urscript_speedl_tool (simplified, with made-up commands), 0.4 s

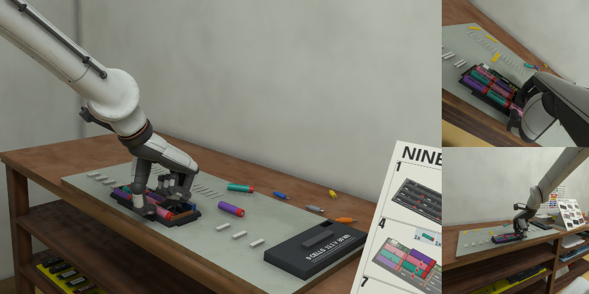R -110 412 903, -3 100 -4, 71 5 70, 2, tips 25 49 154, 26 82 156, 9 64 89, -14 61 79, -31 59 72. Base. Camera 437, 1 28 96, 100 -5 0

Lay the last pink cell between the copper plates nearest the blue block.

speedl(in_tool([0.000, 0.000, 0.000, 0.00, 0.00, 0.00]), a=5)
rq_move(243)
set_thumb([-0.003, -0.019, 0.002])
set_index([-0.002, 0.020, 0.005])
set_middle([0.000, 0.000, 0.000])
set_ring([0.000, 0.000, 0.000])
set_little([0.000, 0.000, 0.000])
set_base([0.000, 0.000, 0.000])
